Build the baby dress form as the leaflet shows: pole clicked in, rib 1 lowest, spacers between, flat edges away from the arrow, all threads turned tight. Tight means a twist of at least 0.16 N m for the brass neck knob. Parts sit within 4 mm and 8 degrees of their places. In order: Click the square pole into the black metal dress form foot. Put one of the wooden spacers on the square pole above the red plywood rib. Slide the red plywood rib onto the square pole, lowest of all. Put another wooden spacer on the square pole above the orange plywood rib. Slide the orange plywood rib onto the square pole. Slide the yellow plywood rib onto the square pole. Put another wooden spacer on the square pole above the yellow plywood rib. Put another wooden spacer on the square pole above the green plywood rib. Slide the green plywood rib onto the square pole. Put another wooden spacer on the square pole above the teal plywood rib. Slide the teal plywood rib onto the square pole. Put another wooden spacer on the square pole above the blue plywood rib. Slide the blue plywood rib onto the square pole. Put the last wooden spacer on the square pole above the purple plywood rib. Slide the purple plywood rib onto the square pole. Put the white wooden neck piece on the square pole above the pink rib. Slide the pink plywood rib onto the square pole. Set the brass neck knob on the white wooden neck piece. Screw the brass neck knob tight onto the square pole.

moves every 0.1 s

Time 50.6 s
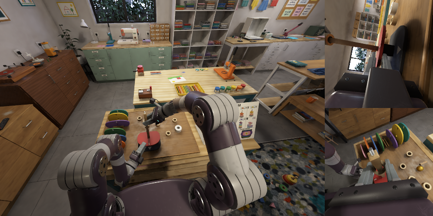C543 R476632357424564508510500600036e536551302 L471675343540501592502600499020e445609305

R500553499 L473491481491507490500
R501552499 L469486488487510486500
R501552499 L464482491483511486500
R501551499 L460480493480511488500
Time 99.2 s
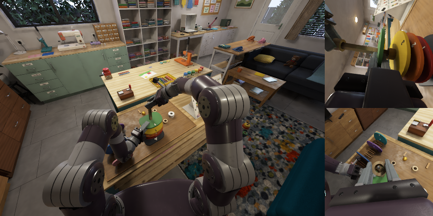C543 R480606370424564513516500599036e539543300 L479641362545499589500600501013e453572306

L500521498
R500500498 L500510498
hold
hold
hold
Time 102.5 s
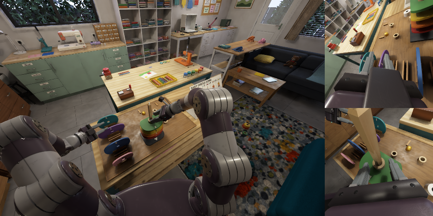C543 R489634369424564514517499599055e541552311 L406642356541537584557561445030e411562286

R531487524500503497511 L470497504489495494500
R523492536501504498500 L484498502
R513494543501505499500
R500496546500506499500
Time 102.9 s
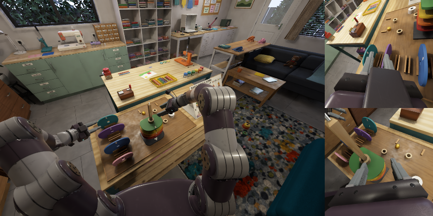C543 R498630383427566518522498598066e544554316 L398642357539543581563552442030e408562285

R488497546500506500500
R479498544500506501500 L501499499500500500500
R474498542500507501500
R471497541500507502500
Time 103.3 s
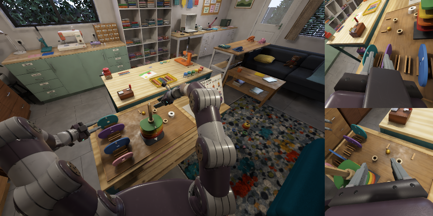C543 R490630401429567522529500596066e540563326 L398642357539543581563552442030e408562285

R470496539501507503500
R476497530501506502500
R482498521501504502500
R491498510502503502500
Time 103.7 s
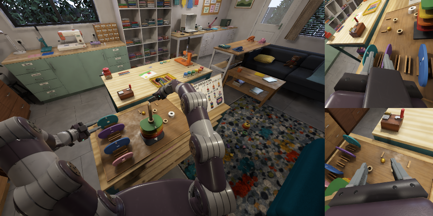C543 R480629414429565527536501593066e534572333 L398642357539543581563552442030e409562284

hold
hold
R501499499500500500500
hold
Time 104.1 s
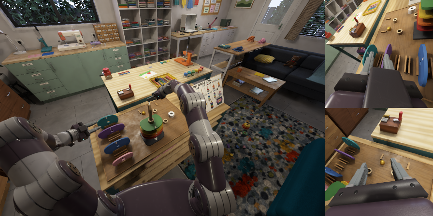C543 R479629415429564529538500593066e534573333 L398642357539543581563552442030e408562285

hold
hold
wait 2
L502499500
R502499499 L503498500
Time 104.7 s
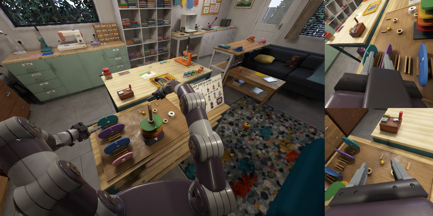C543 R479629415429564529538500593066e534573333 L398642357539543581563552442030e409562285

hold
hold
hold
B500501499
B497505490
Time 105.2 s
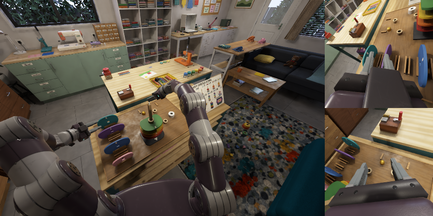C543 R479629415429564529538500593066e534573333 L398641357539543581563552442030e409562285

B492512474
B486520457
B483527444
B481531436
